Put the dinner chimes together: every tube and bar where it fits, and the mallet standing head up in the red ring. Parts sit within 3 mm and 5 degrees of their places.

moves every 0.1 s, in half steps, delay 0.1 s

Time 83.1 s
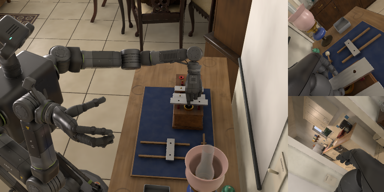C544 R468654392598498522522508403096t515488623i521606624m504606625r487607622l472604602e409730392 L543769523500600499513501599019t514477624i515432625m507455563r490457556l478458550e475731557

hold
L496498500499498502500
L497500501499496502500t502485497
L498504499501496503500
L498508499
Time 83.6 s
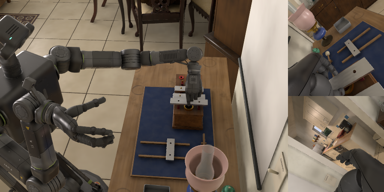C544 R468654392598498522522508403096t515488623i521606624m504606625r487607622l472604602e409730392 L543769523499600499512501599019t514477624i515432625m507455563r490457556l478458550e475731557

L496510498
L496512500
L496512500
L496512500
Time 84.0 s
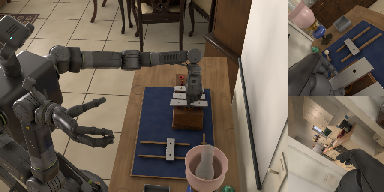C544 R468654392598498522522508403096t515488623i521606624m504606625r487607622l472604602e409730392 L543772523499600500511500599019t514478624i515432625m507455563r490457556l478458550e475732557

L496506498
L496502498t501487497i502512497
Lt501495499i501505499
Lt500501500i500499500
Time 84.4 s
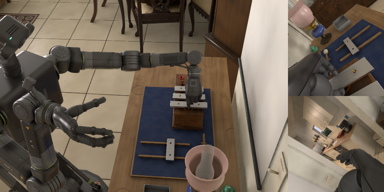C544 R468654392598498522522508403096t515488623i521606624m504606625r487607622l472604602e409730392 L543774523499600500511500599019t514478624i515432625m507455563r490457556l478458550e474733557

Lt500501500i500499500
Lt500502500i500498500
Lt500502500i500498500
Lt500504500i500496500
Lt500502500i500496500m500501502r500501502l500501501
Lm500501506r500503503l500501503
Lt501499500r500502506l501502506
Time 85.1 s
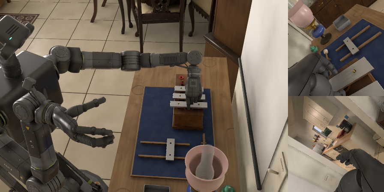C544 R468654392598498522522508403096t515488623i521606624m504606625r487607622l472604602e409730392 L543774523499600500511500599026t514482624i515426625m507456563r490457556l478458551e474733557

Lm500500506r500500504l501501504
Lm500500506r500500503
Lr500500502l500500502
hold
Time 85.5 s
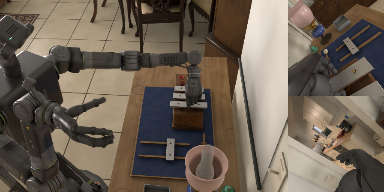C544 R468654392598498522522508403096t515488623i521606624m504606625r487607622l472604602e409730392 L543774523499600500511500599026t515482624i515425625m507457571r490459562l478460556e474733557

Lm499500501r500500502
Lr500500502l500500502
Lm500500501
Lr500500502
L496496498
Ll501501501
hold
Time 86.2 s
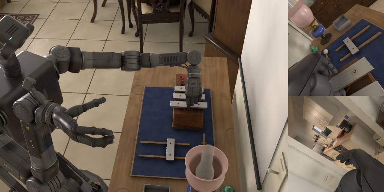C544 R468654392598498522522508403096t515488623i521606624m504606625r487607622l472604602e409730392 L543774523499600500511500599026t515482624i515425626m506457574r490459566l478460559e474733557

L496496500
hold
hold
L498484499
L498472499498498499500
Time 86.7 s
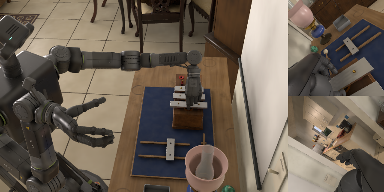C544 R468654392598498522522508403096t515488623i521606624m504606625r487607622l472604602e409730392 L543774523499600500511500599026t515482624i515425625m506457574r490459566l479461560e474733557

L498454499496486503500
L496448500494474508500t500502500i500498500
L496456500493464510500
L495472497492462512500
